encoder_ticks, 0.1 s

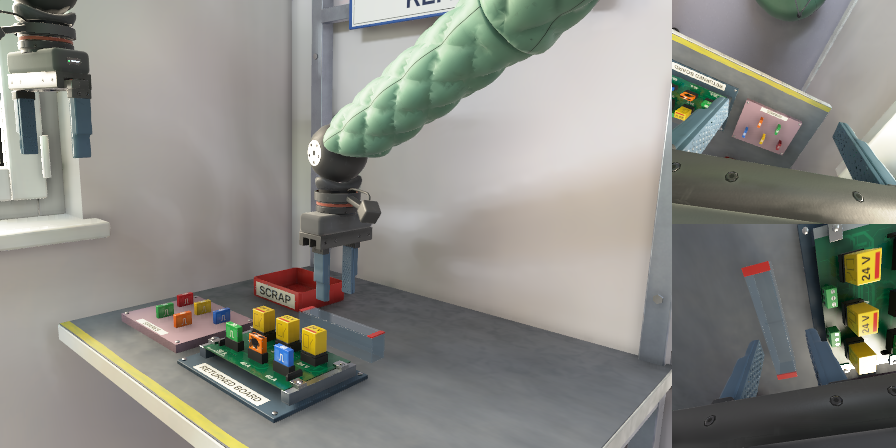R joints 94 46 -120 110 83 -64 -12, 706 -218 97, 0 0 -100, -97 23 0, 45. L joints 143 14 -141 143 -71 34 -86, 440 58 311, 0 0 -100, 0 100 0, 110. Torso joints 792. Camera 27 -640 342, 84 52 -18, 53 -85 1
3122,2566,687,3295,2994,1322,1912,45,3678,2209,440,3675,1245,2436,1067,110,792

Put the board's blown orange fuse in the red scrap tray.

3134,2583,682,3362,2973,1313,1967,29,3678,2209,440,3675,1245,2436,1066,110,792
